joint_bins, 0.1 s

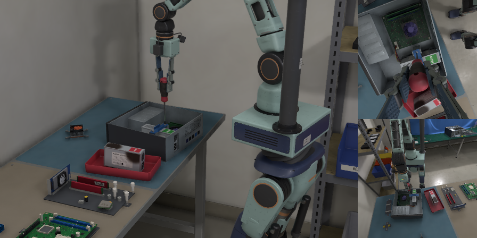R joints 7 22 13 108 -6 50 -85, 484 30 256, 0 0 -100, -100 -6 0, 29. Torso joints 436. Base. Camera -775 1574 945, 56 -73 -38, -79 -61 0

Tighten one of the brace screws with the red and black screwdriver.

129 127 129 128 128 129 123 36 128 128 128 128
